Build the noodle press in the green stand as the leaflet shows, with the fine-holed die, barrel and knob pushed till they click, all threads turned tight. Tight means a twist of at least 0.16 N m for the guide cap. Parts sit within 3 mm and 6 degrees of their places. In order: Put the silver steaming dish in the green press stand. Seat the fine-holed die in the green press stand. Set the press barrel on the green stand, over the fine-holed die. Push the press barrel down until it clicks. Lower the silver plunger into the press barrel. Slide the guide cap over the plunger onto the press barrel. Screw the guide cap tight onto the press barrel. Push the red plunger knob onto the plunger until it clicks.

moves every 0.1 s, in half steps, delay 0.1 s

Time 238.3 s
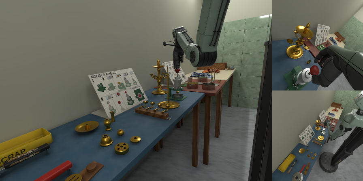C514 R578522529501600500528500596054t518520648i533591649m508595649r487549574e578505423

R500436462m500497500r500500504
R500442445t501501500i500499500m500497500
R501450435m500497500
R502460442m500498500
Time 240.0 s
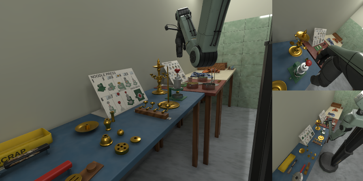C514 R578503512501600500528500596052t519520648i531592650m508592650r487548579e578506420

hold
hold
hold
hold
hold
R500498500
done
